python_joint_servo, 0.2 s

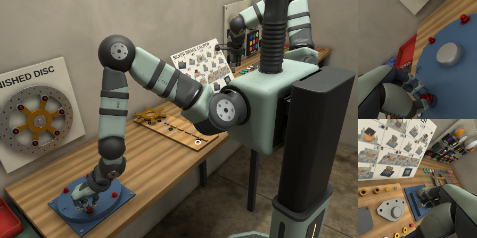R joints 157 27 31 122 70 -9 31, 454 -300 1069, 0 0 -100, 62 -79 0, 81, tips 13 -10 103, 18 89 104, 3 90 105, -11 90 102. L joints 145 33 -70 129 -38 30 -25, 259 558 906, 3 6 -100, -68 -73 -7, 5, tips 12 -30 104, 20 -48 105, 5 -48 105, -8 -35 51. Torso joints 723. Base. Camera -392 672 1511, 71 -51 -49, -62 -78 -8
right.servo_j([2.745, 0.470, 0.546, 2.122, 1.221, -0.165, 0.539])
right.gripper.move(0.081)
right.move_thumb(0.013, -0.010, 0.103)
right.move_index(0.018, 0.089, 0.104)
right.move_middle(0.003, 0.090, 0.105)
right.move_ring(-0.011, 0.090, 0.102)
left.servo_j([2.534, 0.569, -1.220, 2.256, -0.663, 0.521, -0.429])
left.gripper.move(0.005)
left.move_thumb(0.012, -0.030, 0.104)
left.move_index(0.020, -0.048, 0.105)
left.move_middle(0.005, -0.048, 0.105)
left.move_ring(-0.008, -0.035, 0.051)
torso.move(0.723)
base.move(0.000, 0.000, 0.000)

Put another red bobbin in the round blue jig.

right.servo_j([2.744, 0.470, 0.545, 2.120, 1.220, -0.165, 0.538])
left.servo_j([2.508, 0.553, -1.193, 2.254, -0.629, 0.524, -0.399])
left.gripper.move(0.000)
left.move_thumb(0.012, -0.034, 0.103)
left.move_index(0.019, -0.046, 0.104)
left.move_middle(0.005, -0.045, 0.104)
